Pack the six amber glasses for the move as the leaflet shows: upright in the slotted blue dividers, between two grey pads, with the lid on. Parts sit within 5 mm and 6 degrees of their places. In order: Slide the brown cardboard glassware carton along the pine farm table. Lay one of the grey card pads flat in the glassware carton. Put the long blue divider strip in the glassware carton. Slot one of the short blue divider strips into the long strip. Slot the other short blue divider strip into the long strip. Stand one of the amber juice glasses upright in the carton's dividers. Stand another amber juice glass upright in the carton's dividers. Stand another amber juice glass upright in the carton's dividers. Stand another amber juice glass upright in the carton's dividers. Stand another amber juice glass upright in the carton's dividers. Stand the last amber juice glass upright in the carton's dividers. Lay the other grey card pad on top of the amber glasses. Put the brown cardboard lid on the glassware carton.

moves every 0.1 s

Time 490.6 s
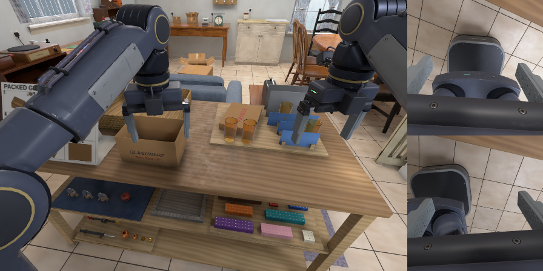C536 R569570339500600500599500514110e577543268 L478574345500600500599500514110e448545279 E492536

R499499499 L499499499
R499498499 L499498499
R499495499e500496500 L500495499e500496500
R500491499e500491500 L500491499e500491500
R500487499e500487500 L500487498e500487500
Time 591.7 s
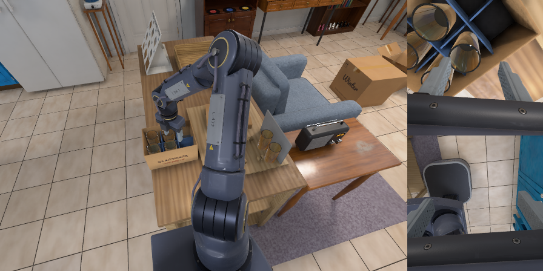C552 R621564180500600500525500403110e552537163 L474669380500600501585500448062e521558346 E576552

L566501508499506500500
L566502507499506500500
L567503507500506500500e530497487
L567503507500506500504e532500488
L564502508500506500500e530503489
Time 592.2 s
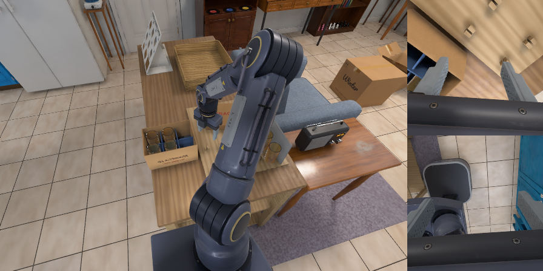C552 R621564180500600500525500403110e551537163 L511670385500600500579500439069e537555338 E576552

L565502508500506499500e530505489
L567502507500506499500e531508489
L565502507500506499503e530510490
L565502507500506499500e529512491
L565502508500506499500e529515492
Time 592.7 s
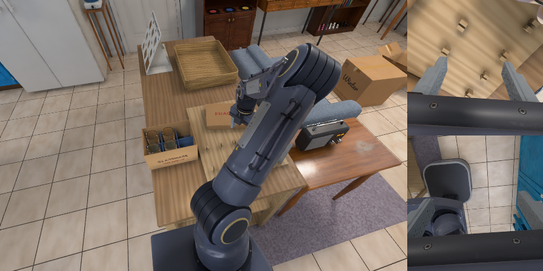C552 R621564180500600500525500403110e551537163 L547671389500600500571500430072e554560332 E576552

L565502508501505500500
L560502506501505500500
L547501504500505499500
L531500504500503499503
L515499502
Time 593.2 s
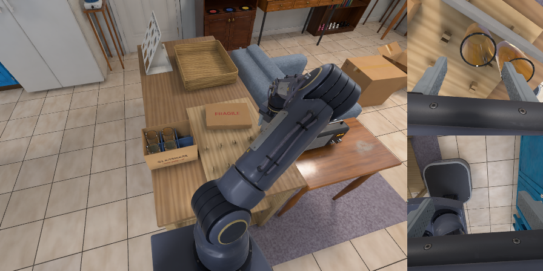C552 R621564180500600500525500403110e551537163 L575673393500600500565500424072e566568330 E576552

hold
hold
hold
hold
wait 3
L498499500
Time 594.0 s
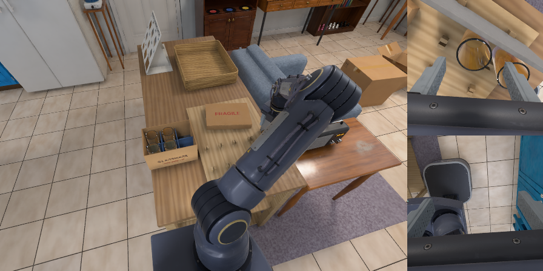C552 R621564180500600500525500403110e551537163 L577672393500600500565500424075e566569330 E576552

hold
hold
hold
L500512500
L500524501
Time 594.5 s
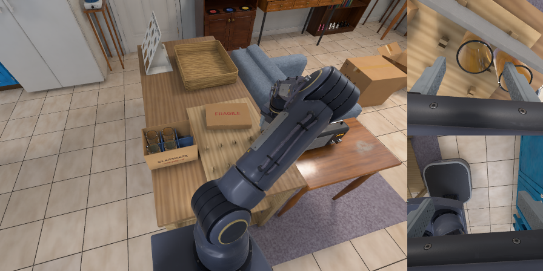C552 R621564180500600500525500403110e551537163 L577676393500600500565500424075e566570331 E576552

L499528500e509519508
L499524500
L499514499500500500500
hold
hold
L499499500500500500460
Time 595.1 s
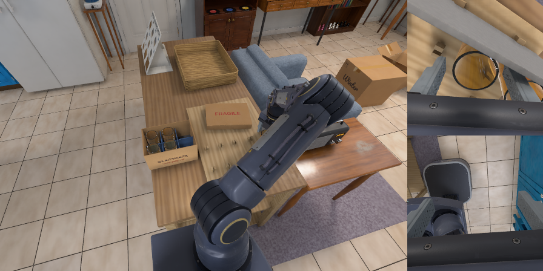C552 R620564180500600500525500403110e551537163 L577685393500600500565500424075e569576333 E576552

L499499500500500500460
L499499499500500500460
L500499499500500500460
L500499499500500500460
L499499500500500500490
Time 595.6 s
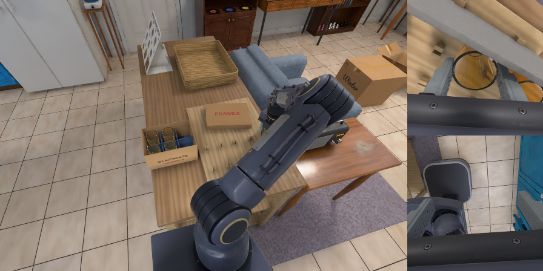C552 R621564180500600500525500403110e551537163 L577685393500600500565500424054e569577333 E576552

L499499500500500499490
L499499499500500499490
hold
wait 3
L499499500500500500500
L500497500
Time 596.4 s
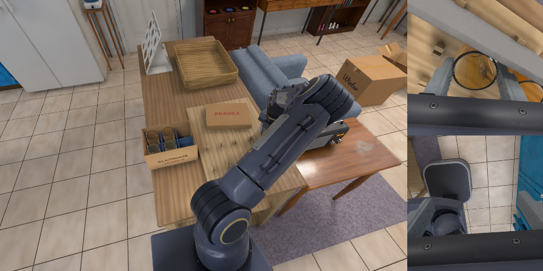C552 R621564180500600500525500403110e551537163 L577685394500600500565500424054e569576334 E576552

L500488499
L500475499
L500458499
L498446499
L492441499e486471483
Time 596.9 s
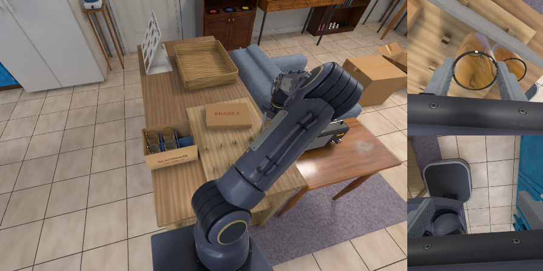C552 R620564180500600500525500403110e551537163 L576665393500600500565500424054e565566329 E576552

L482446498500498500500
L463460496500496501500
L445477494500494501500
L438492494500494500500e473481499
L436499494499494500500e475486503
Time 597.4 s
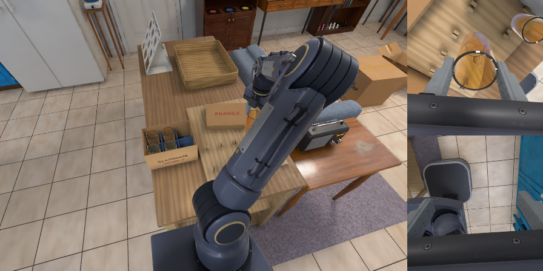C552 R621564180500600500525500403110e551537163 L551651391500600500572500430054e552552324 E576552

L435501494499493500500e475489505
L436501493500493500500e474490505
L435501493500493500500e474492506
L434501493500493501500e475495508
L434501493500493501500e476497509
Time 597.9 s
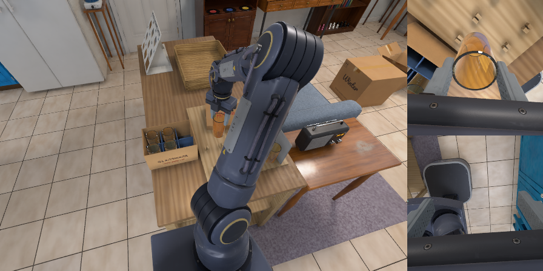C552 R621564180500600500525500403110e551537163 L515652387500600500580500440054e537547327 E576552

L435501494500493500500e478500511
L438500494500493500500e480503514
L441500494500494500500e483505514
L453500495501496500500
L468500497501497501500
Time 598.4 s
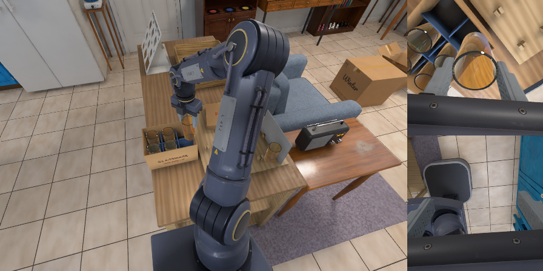C552 R621564180500600500525500403110e552537163 L486653384501600500586500449054e526549334 E576552

L484499498500498501500
hold
hold
L500499499
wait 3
L500499499
hold
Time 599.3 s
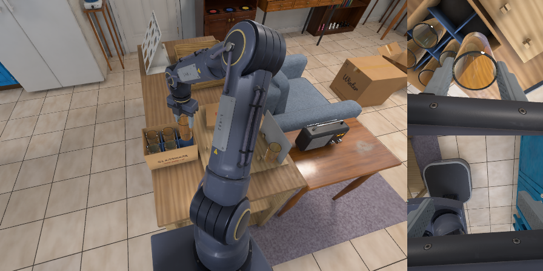C552 R621564180500600500525500403110e551537163 L483653384500600500587500450054e525550335 E576552

hold
hold
L499512498
L498527498
L498539499
L499545499
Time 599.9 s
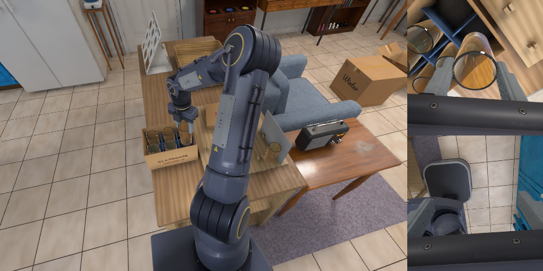C552 R621564180500600500525500403110e551537163 L483664384500600500587500450054e526555342 E576552

L499547499e501528528
L499545499e500529526
L499533499e498522518
L499520499501499500510e498513510
L500509499501499500508
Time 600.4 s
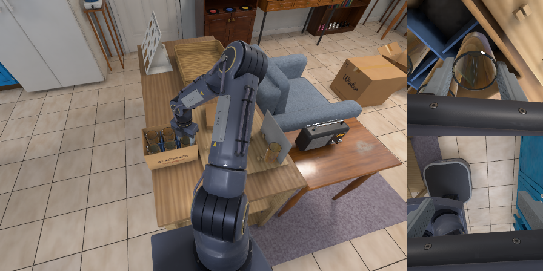C552 R621564180500600500525500403110e551537162 L483685384500600500587500451054e525568353 E576552

hold
hold
hold
hold
hold
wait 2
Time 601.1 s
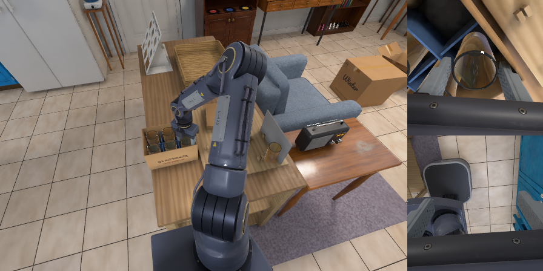C552 R621564180500600500525500403110e551537163 L483685384500600500587500451062e525568353 E576552

L499486499
L501473499500501499500
L508462498500502499500
L517460497500502500503
L538475495500504500500e518478473
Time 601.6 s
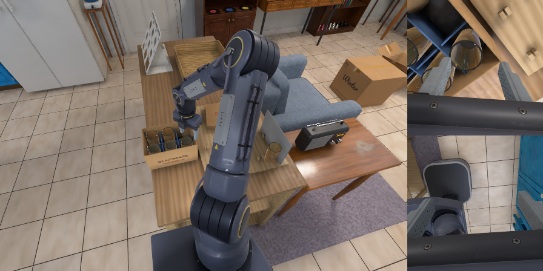C552 R621564180500600500525500403110e552537163 L489669383500600501586500449062e527557344 E576552

L557494493499506500504
L567502493499507500500
L568503493500507500500
L568503492500507500500e530497480
L568502492500506500504e533501481
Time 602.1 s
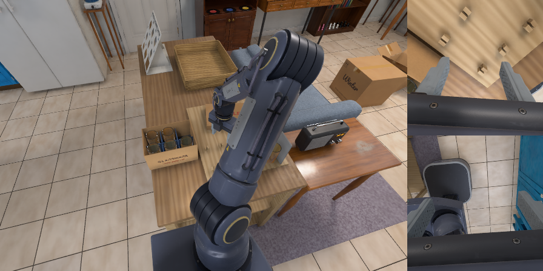C552 R621564180500600500525500403110e551537163 L526670380500600500578500438070e542553332 E576552

L567502492500506500500e531503482
L566503492500507499500e530506482
L565503493500507499500
L566502493500507499503
L566502492500506499500
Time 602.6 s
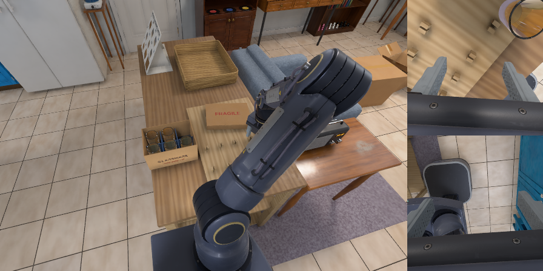C552 R621564180500600500525500403110e551537163 L563672376500600500570500428073e559556322 E576552

L560502493500506500500
L548502494500505500500e523513488
L533501496500503499500e516510492
L516500498500502499500
hold
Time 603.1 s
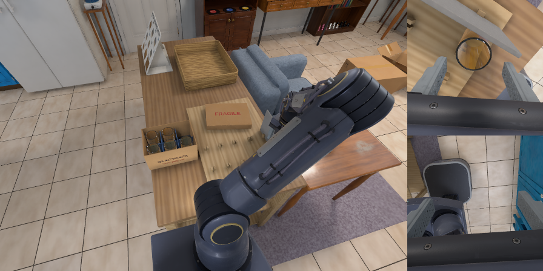C552 R620565180500600500525500403110e551537163 L582673374500600500565500424073e569562317 E576552

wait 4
L499499500
hold
hold
L499512502
L498524503500499500500
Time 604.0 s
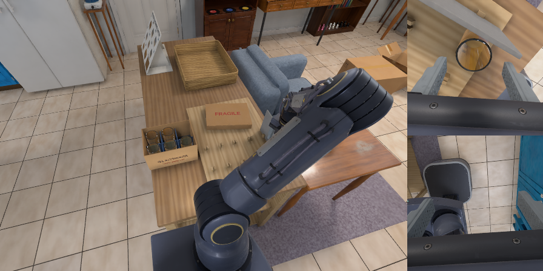C552 R621565180500600500525500403110e551537163 L582675375500600500565500424073e569563318 E576552

L498527502
L499523500
L499514500
L499504500
hold
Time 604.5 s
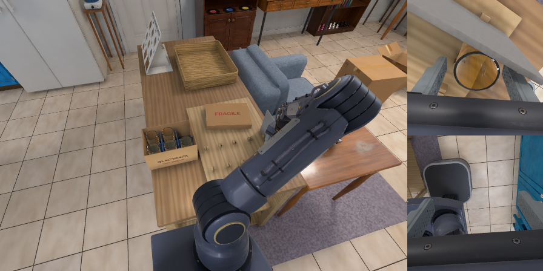C552 R620565180500600500525500403110e551537163 L582685375500600500565500424073e572569322 E576552

L499499499500500500460
L499499499500500500460
L500499500500500500460
L500499500
L499499500500500499460
L499499500500500499490
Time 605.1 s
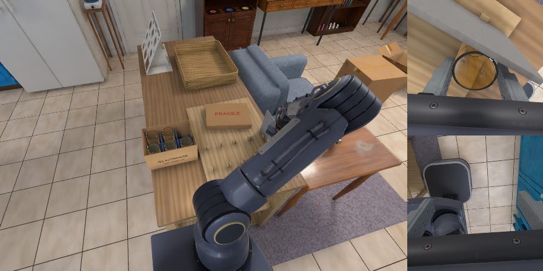C552 R621565180500600500525500403110e551537163 L582685375500600500565500424055e571569323 E576552

L499499500500500500490
L499500499500500500490
hold
hold
hold
hold
